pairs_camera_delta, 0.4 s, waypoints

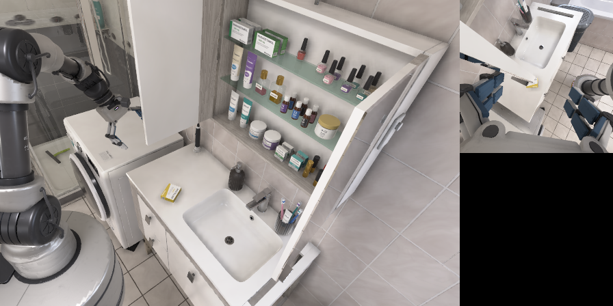R -341 -65 998, 42 68 61, -55 72 -42, 120. Camera 2008, 11 -73 -67

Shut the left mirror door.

position x=+69 y=+41 z=-42 rotation rx=-1.2 ry=+2.0 rz=+2.0 grip=+1
